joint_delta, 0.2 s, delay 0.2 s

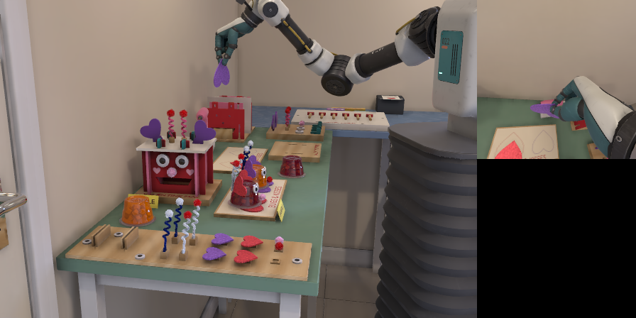R joints 40 55 102 37 -98 49, 507 -526 308, 21 13 -97, 72 -69 7, 0, tips 15 41 125, 16 54 125, 7 46 63, -10 43 56, -22 41 51. Torso joints 360. Base. Camera 699 1040 434, -15 -95 -27, -99 15 0

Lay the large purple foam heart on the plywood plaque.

R422537403653505412500t502511496i502489496m500499501r500499501l500500500 B500500500
